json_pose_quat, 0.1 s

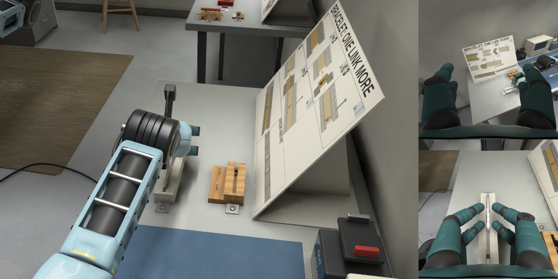R 481 86 56, 18 77 -61, 97 -23 0, 12, tips 19 -14 131, 19 14 131, -19 14 131, -19 -14 131. L 386 309 393, 84 -46 -30, -51 -85 -15, 112, tips 19 66 131, 19 -66 131, -19 -66 131, -19 66 131. Base. Camera 461 -543 527, 11 79 -60, 99 -11 3
{"right": {"position": [0.481, 0.086, 0.056], "rotation": [0.274, -0.703, -0.558, -0.346], "gripper": 0.012, "thumb": [0.019, -0.014, 0.131], "index": [0.019, 0.014, 0.131], "middle": [-0.019, 0.014, 0.131], "ring": [-0.019, -0.014, 0.131]}, "left": {"position": [0.386, 0.309, 0.393], "rotation": [0.101, 0.763, -0.257, 0.585], "gripper": 0.112, "thumb": [0.019, 0.066, 0.131], "index": [0.019, -0.066, 0.131], "middle": [-0.019, -0.066, 0.131], "ring": [-0.019, 0.066, 0.131]}, "base": [0.000, 0.000, 0.000]}

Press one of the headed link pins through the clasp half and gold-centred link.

{"right": {"position": [0.480, 0.086, 0.061], "rotation": [0.273, -0.705, -0.555, -0.346], "index": [0.019, 0.014, 0.132], "middle": [-0.019, 0.015, 0.131]}, "left": {"rotation": [0.101, 0.762, -0.258, 0.585]}}
